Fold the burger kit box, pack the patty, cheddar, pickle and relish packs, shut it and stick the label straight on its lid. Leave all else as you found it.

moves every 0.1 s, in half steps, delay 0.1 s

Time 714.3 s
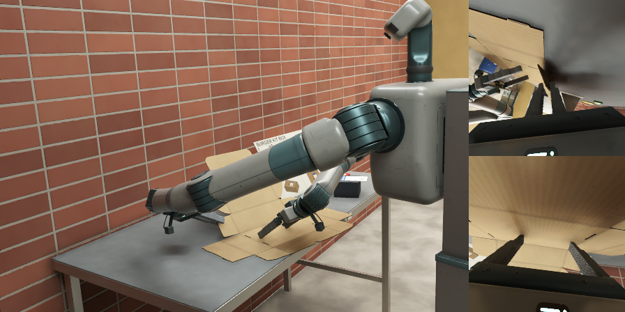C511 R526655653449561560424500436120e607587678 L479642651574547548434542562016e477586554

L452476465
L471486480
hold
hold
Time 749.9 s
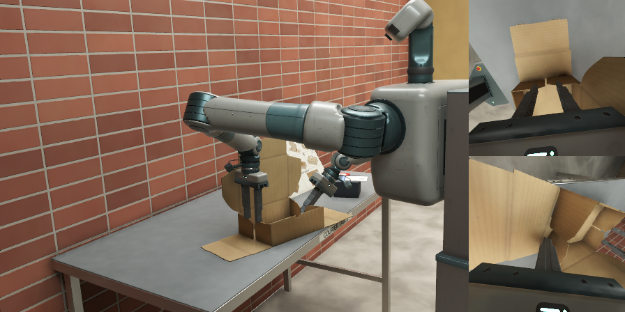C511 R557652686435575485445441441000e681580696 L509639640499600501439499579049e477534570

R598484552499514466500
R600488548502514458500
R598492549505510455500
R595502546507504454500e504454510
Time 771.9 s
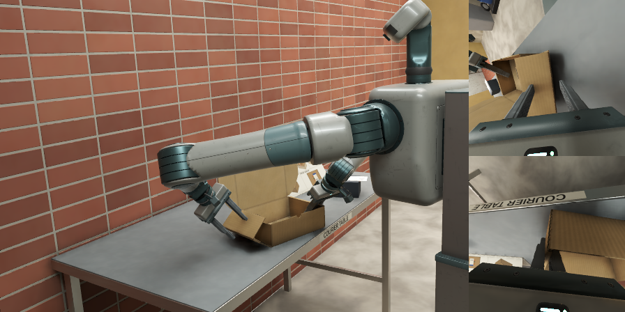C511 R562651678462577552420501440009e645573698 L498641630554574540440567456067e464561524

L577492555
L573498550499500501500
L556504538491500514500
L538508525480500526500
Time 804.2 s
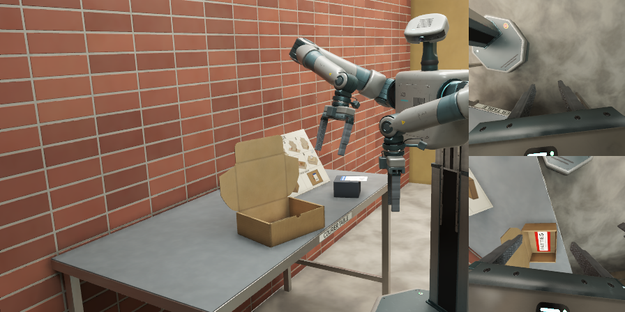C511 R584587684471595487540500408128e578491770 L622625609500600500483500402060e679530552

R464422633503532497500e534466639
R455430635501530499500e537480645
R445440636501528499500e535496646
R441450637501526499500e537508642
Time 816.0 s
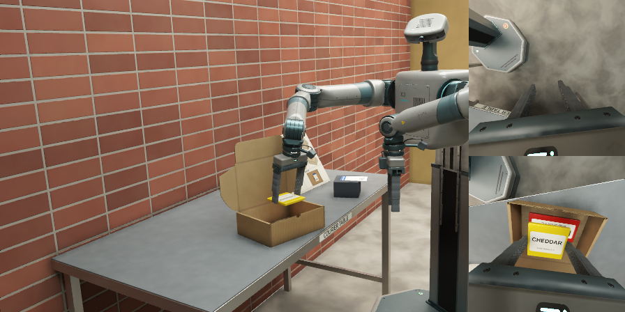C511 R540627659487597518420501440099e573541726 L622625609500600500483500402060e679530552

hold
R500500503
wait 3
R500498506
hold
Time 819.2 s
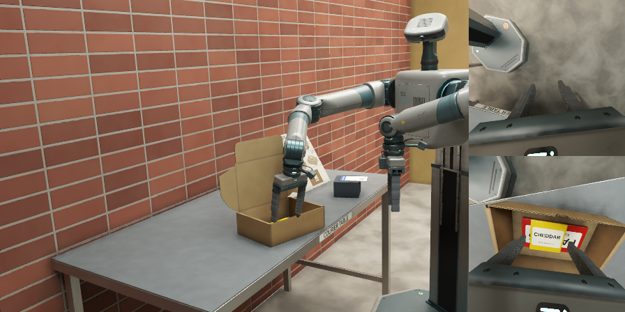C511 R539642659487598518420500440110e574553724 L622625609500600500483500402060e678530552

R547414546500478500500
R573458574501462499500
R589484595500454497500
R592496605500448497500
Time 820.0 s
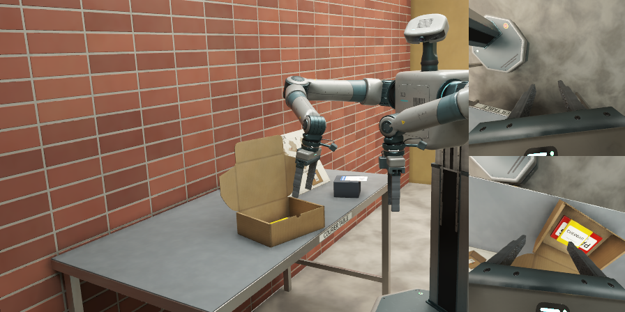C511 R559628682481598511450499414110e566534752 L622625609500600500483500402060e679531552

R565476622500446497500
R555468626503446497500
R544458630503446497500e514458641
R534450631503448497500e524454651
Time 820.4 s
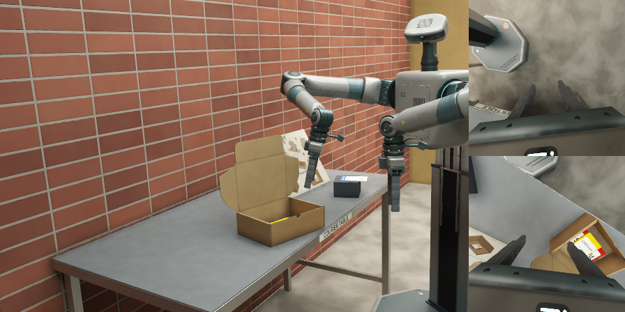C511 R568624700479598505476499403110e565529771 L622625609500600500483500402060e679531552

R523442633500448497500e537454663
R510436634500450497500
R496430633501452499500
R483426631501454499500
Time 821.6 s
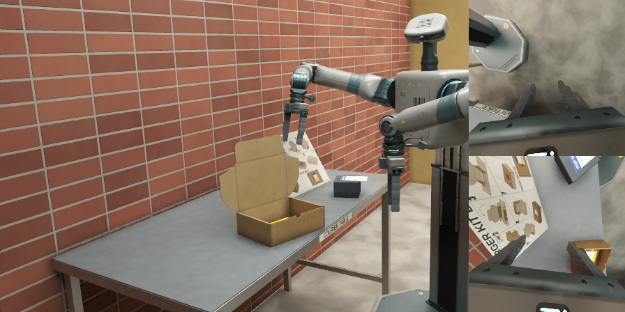C511 R557591756482598491543500410110e595519841 L622625609500600500483500402060e679530552

R414434605503470500500e542504540
R408442604503470500500e530502527
R403448601501470501500
R397458601501468501500
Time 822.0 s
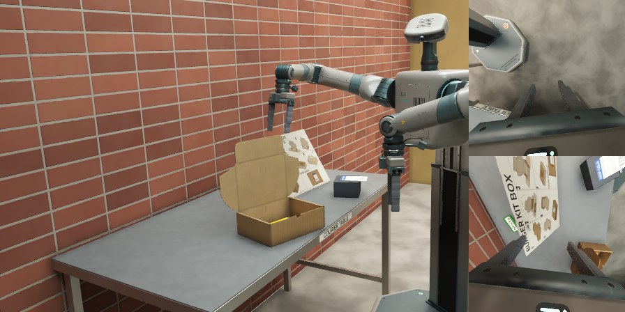C511 R544580772484598488557500418110e602521849 L622625609500600500483500402060e679530552

R393470599501466501500
R389488598501466501500
R386508592501464501500e473500476
R388532588501464501500e463506468
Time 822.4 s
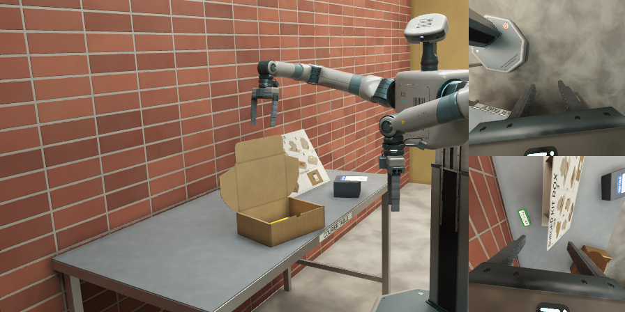C511 R525576789487598485573499431110e601523848 L622625609500600500483500402060e679530552

R393558581503464503500
R403582569503468503500
R415606558503470503500
R428624546503474503500
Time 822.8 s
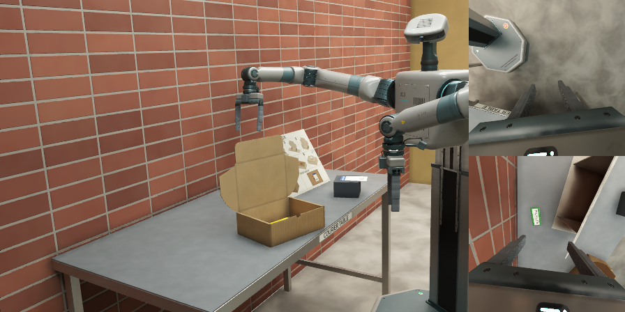C511 R509586800490598483584499446110e595526843 L622625609500600500483500402060e679530552

R442636537503476503500e457548464
R455644527503480503500
R465650521503484503500
R474654513501488501500
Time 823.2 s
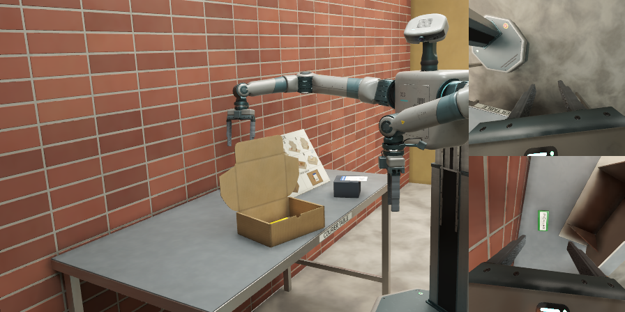C511 R501604805492598482589499455110e590531839 L622625609500600500483500402060e679530552

R481656509501490501500
R487656506501492501500e473570470
R493656504501494501500e475570469
R497632503
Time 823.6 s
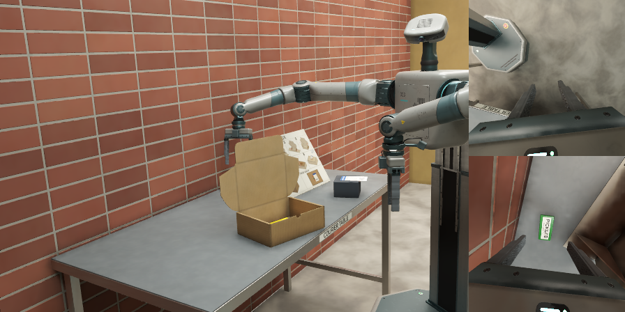C511 R498627806493598482592499460110e585542834 L622625609500600500483500402060e679530552

R499588501
hold
hold
hold
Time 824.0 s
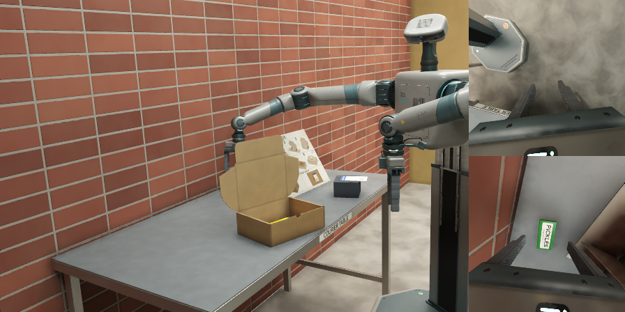C511 R497641807493598482592500461110e583550831 L622625609500600500483500402060e679531552

hold
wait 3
R503500497
hold
hold
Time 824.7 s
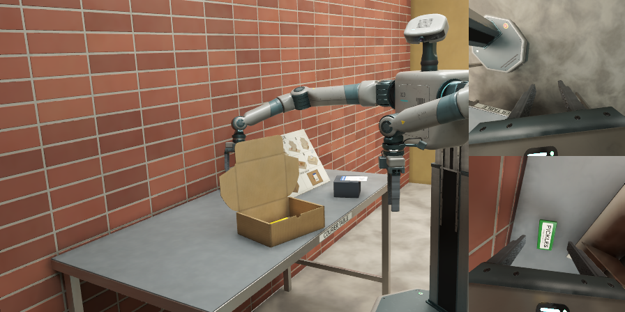C511 R497641806493598483592500461110e583550831 L622625609500600500483500402060e679531552

hold
R503520500500498500477
R501540501
R501558501
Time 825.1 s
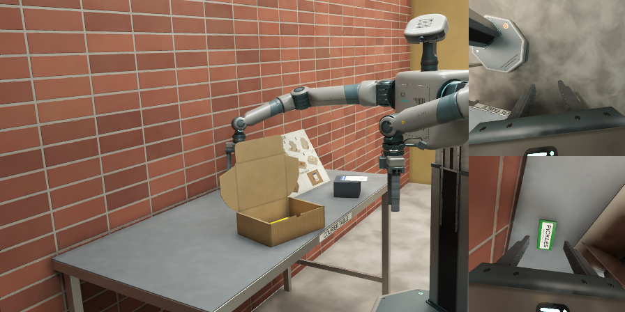C511 R498643806493598483592500462087e582551830 L622625609500600500483500402060e679531552

R501564501
R501564501
R500562500
R500546500
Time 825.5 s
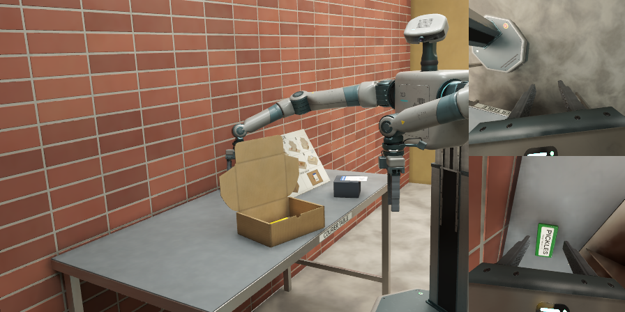C511 R497653807493598483593500462087e581557828 L622625609500600500483500402060e679531552

hold
hold
hold
R503502500
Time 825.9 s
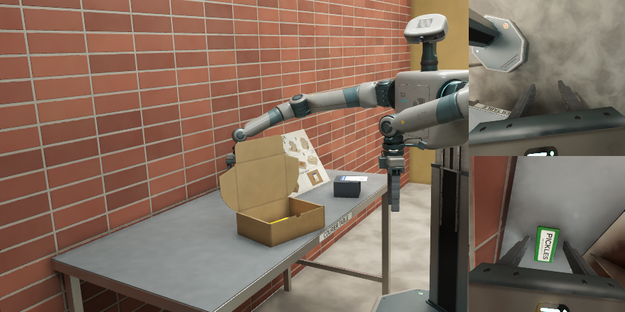C511 R497656807493598483593500462087e581559827 L622625609500600500483500402060e679531552

hold
R503502500500500500460
R503500500500500500460
R503500500500500500463
hold
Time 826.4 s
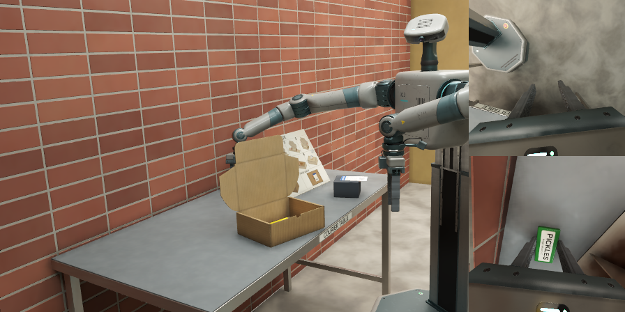C511 R497656807493598483593500462054e581559827 L622625609500600500483500402060e679531552

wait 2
R500496500
R500474500e503478503
R500444500e505460512
R503406500e510440523
R506376497
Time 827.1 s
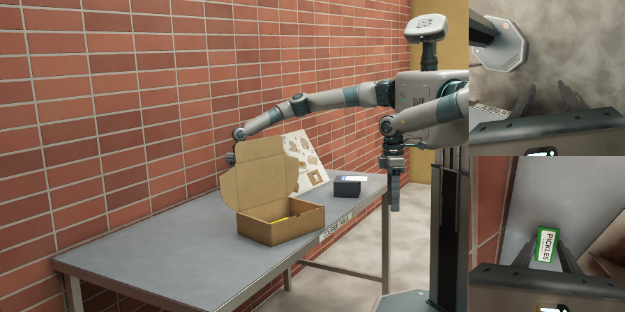C511 R497654807493598483593500462054e581557827 L622625609500600500483500402060e679530552

R506358495500504500500
R509352492500506500500
R512352486500510500500e523426528
R516352482500512500500e523426525
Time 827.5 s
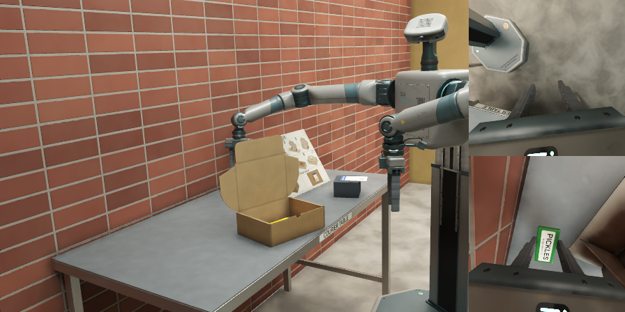C511 R498634806492598483592500461054e584546833 L622625609500600500483500402060e679530552

R524354476499516499500e523428522
R531356469499520499500e527434524
R537362461499524499500e527436521
R545366451500528500500
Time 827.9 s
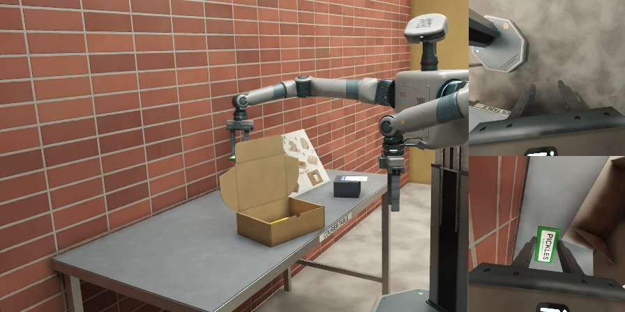C511 R500611803491598483589501453054e588535837 L622625609500600500483500402060e679530552

R554374443500532500500
R563382432499536499500
R572394424499538499500
R579404418499538499500e521452508
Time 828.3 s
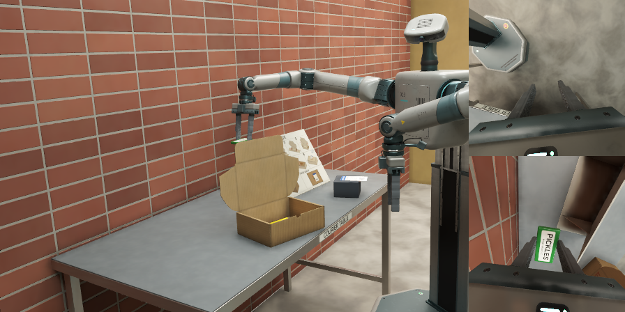C511 R507591795488598485580501440054e593526841 L622625609500600500483500402060e679531552

R587418411499538499500e515454502
R593430406499540499500e516452499
R597444402499540499500
R601454398499538499500
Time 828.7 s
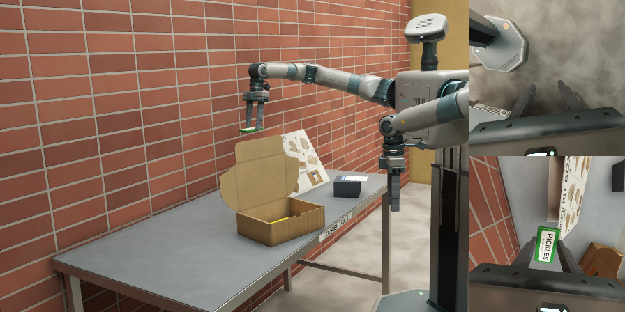C511 R519577781485598488566501425054e596519842 L622625609500600500483500402060e679530552

R604466395499536499500
R606476393499536499500
R609486394499534499500e485456462
R609494394499534499500e481454455
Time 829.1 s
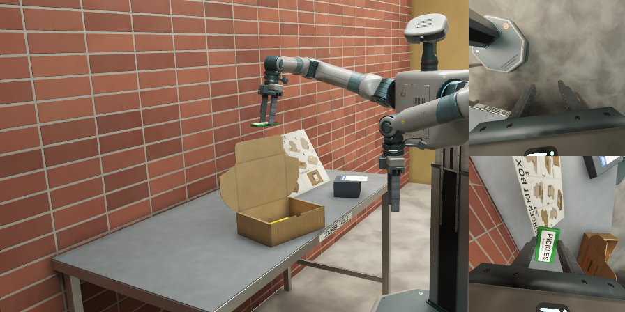C511 R535571766482598491549501413054e596513840 L622625609500600500483500402060e679530552

R607502392499532499500e476448444
R607510392500532497500e471448432
R606516391497532497500e469446421
R603522391497532497500
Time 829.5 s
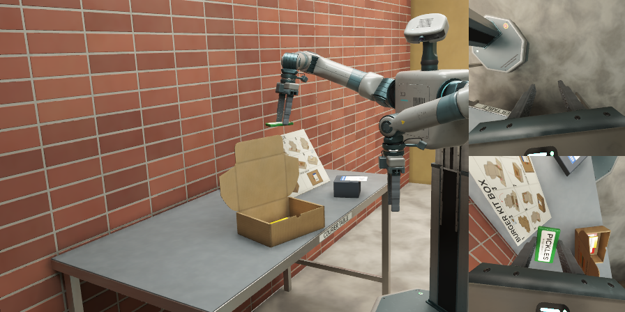C511 R550570750481598495532501405054e593506833 L622625609500600500483500402060e678530552

R602528389499534499500
R598532387499534499500
R594538386499534499500
R587544384499536499500e461456355
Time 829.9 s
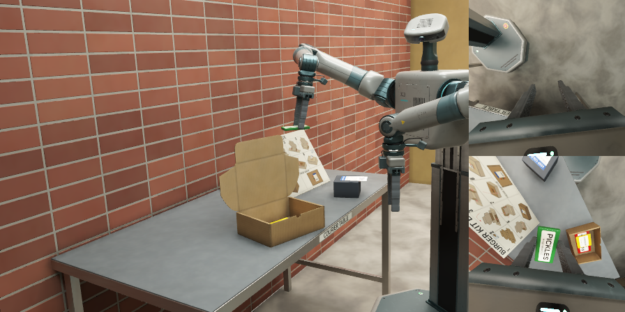C511 R566573733480598498515501401054e587497818 L622625609500600500483500402060e679530552

R580552382499538499500e463462342
R568558379499542499500e466472331
R551566378499546499500e468488327
R535572377497548500500
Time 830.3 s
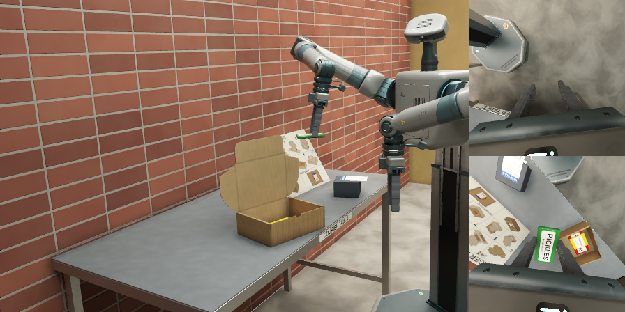C511 R578580714481598502495501400054e581491794 L622625609500600500483500402060e679530552

R513576380497550500500
R493580385499552501500
R470582389499552501500
R451584396499552501500
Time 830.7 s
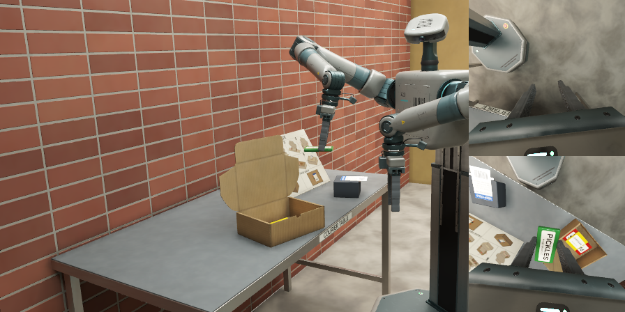C511 R581592696482598507469501405054e577493768 L622625609500600500483500402060e678530552

R433584402497548503500
R422584408497546503500e487572399
R412584415497544503500e489578407
R406582420499540501500e493580412
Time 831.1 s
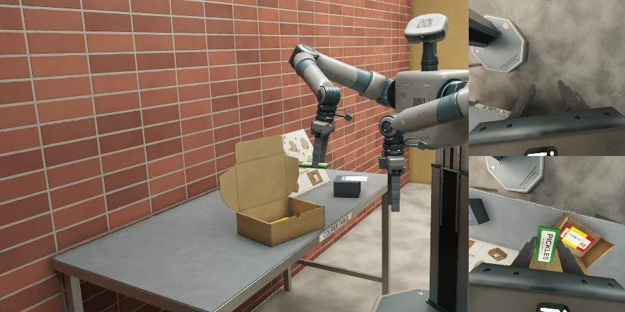C511 R573604680485598512445501417054e574503749 L622625609500600500483500402060e679530552

R400582426499538501500
R397580428499534501500
R393582432497532503500
R398578438498528504500
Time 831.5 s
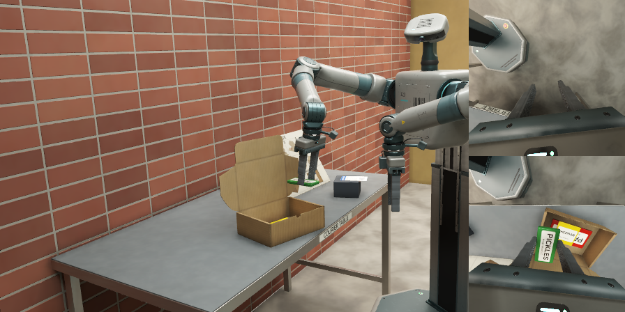C511 R558617667488598515428502430054e573517735 L622625609500600500483500402060e679530552

R424558458498520504500
R454534476
hold
hold
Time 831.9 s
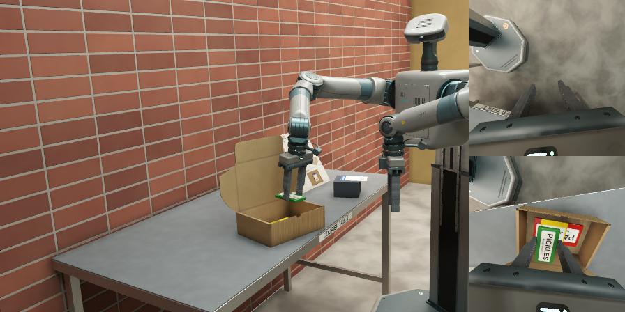C511 R546627659489598516420501440054e574530725 L622625609500600500483500402060e679530552

hold
hold
R500536503
R500570503e501544486
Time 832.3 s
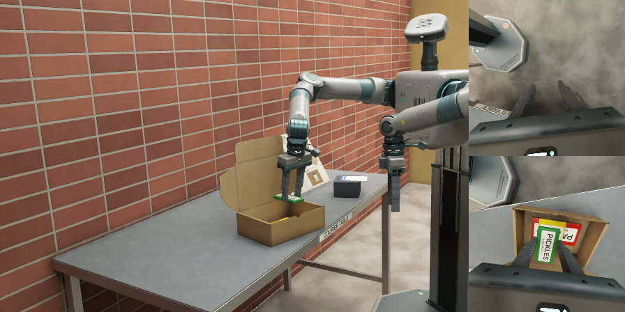C511 R544627659489598515420500440054e574531725 L622625609500600500483500402060e679530552

R503602503e502562482
R501610501
R501596501
R503576503
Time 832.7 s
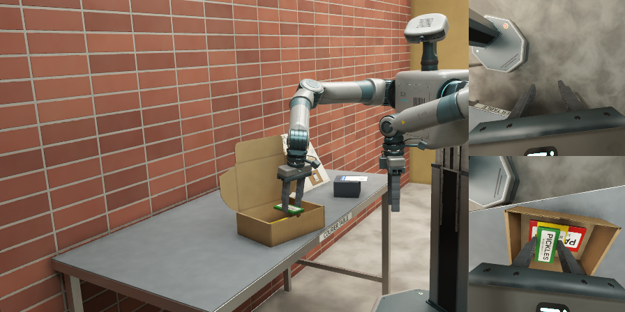C511 R544639659489598516420500440054e575538722 L622625609500600500483500402060e679530552

R500548503
R503526503
hold
hold
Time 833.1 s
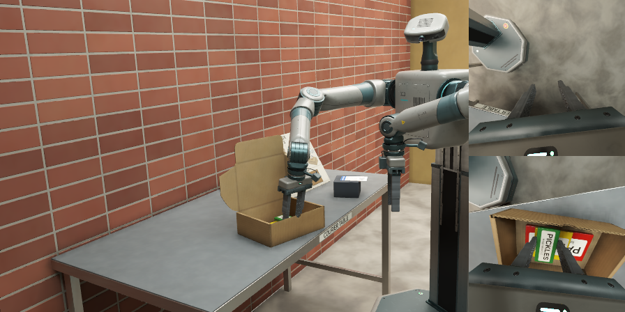C511 R544649659489598515420500440054e575545721 L622625609500600500483500402060e679530552

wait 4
R501502504
hold
hold
hold
R500502503500500500511
hold
